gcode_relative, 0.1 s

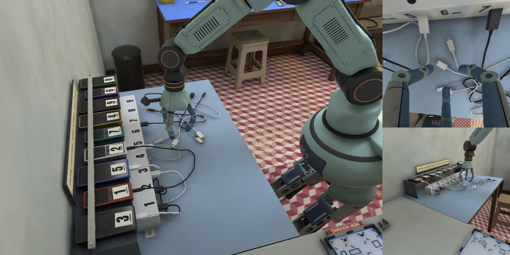R 490 -113 51, 2 11 -99, -52 -84 -11, 56, tips 0 -36 147, 31 18 146, -31 18 147. Base. Camera 615 573 672, -18 -73 -66, -97 25 0

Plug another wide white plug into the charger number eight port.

G91 G1 X0.6 Y0.5 Z-4.1 A-2.3 B0.8 C0.2 S56.2
